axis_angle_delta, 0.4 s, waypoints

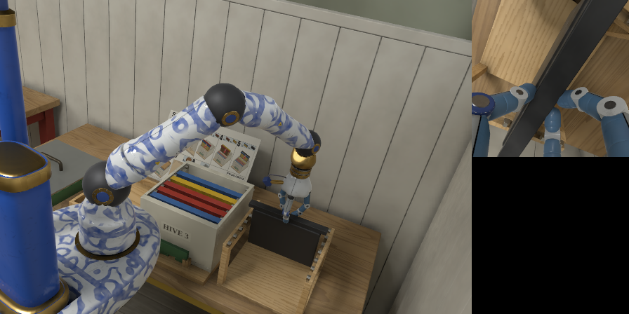R 491 -315 963, 1 1 -100, 99 13 1, 20, tips 0 -25 147, 12 9 144, -11 9 144. Base. Camera -512 -637 1714, 77 41 -49, 53 -83 14

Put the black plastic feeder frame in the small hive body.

position: 0.1 0.0 9.7; rotation: 0.01 -0.47 0.88 0.1; gripper: 0.5; thumb: 0.0 1.8 -0.7; index: -0.1 -1.1 -0.3; middle: 0.1 -1.3 -0.4
base: 0.0 0.0 0.0
